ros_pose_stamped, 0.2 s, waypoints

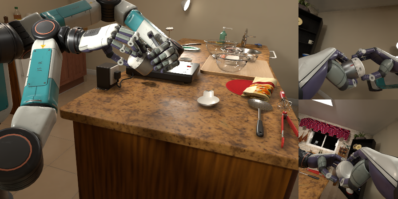R 456 164 1187, 70 39 -60, 68 -14 72, 54, tips 15 13 123, 22 82 123, 4 82 123, -12 74 120, -28 76 108. L 484 180 1167, -40 -86 -31, -69 50 -53, 55, tips 15 -12 123, 22 -83 123, 4 -82 123, -13 -75 120, -28 -76 108. Camera 695 -423 1318, -29 88 -37, 94 33 5
right_pose: {position: {x: 0.4557, y: 0.1642, z: 1.1875}, orientation: {x: 0.619, y: 0.644, z: 0.429, w: 0.132}}
right_gripper: {position: 0.0540}
right_thumb: {thumb_x: 0.0153, thumb_y: 0.0131, thumb_z: 0.1226}
right_index: {index_x: 0.0217, index_y: 0.0824, index_z: 0.1229}
right_middle: {middle_x: 0.0040, middle_y: 0.0819, middle_z: 0.1233}
right_ring: {ring_x: -0.0124, ring_y: 0.0741, ring_z: 0.1197}
right_little: {little_x: -0.0277, little_y: 0.0756, little_z: 0.1075}
left_pose: {position: {x: 0.4837, y: 0.1804, z: 1.1670}, orientation: {x: 0.222, y: -0.779, z: 0.446, w: 0.382}}
left_gripper: {position: 0.0550}
left_thumb: {thumb_x: 0.0148, thumb_y: -0.0124, thumb_z: 0.1227}
left_index: {index_x: 0.0216, index_y: -0.0828, index_z: 0.1228}
left_middle: {middle_x: 0.0042, middle_y: -0.0820, middle_z: 0.1231}
left_ring: {ring_x: -0.0126, ring_y: -0.0752, ring_z: 0.1199}
left_little: {little_x: -0.0280, little_y: -0.0758, little_z: 0.1075}

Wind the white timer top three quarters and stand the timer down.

right_pose: {position: {x: 0.4564, y: 0.1646, z: 1.1872}, orientation: {x: 0.649, y: 0.614, z: 0.434, w: 0.117}}
right_gripper: {position: 0.0393}
right_thumb: {thumb_x: 0.0174, thumb_y: 0.0370, thumb_z: 0.1166}
right_index: {index_x: 0.0204, index_y: 0.0645, index_z: 0.1219}
right_middle: {middle_x: 0.0050, middle_y: 0.0699, middle_z: 0.1213}
right_ring: {ring_x: -0.0124, ring_y: 0.0743, ring_z: 0.1197}
right_little: {little_x: -0.0277, little_y: 0.0756, little_z: 0.1077}
left_pose: {position: {x: 0.4832, y: 0.1792, z: 1.1673}, orientation: {x: 0.225, y: -0.778, z: 0.445, w: 0.382}}
left_gripper: {position: 0.0403}
left_thumb: {thumb_x: 0.0176, thumb_y: -0.0373, thumb_z: 0.1167}
left_index: {index_x: 0.0213, index_y: -0.0655, index_z: 0.1217}
left_middle: {middle_x: 0.0042, middle_y: -0.0697, middle_z: 0.1211}
left_ring: {ring_x: -0.0125, ring_y: -0.0748, ring_z: 0.1198}
left_little: {little_x: -0.0279, little_y: -0.0758, little_z: 0.1076}
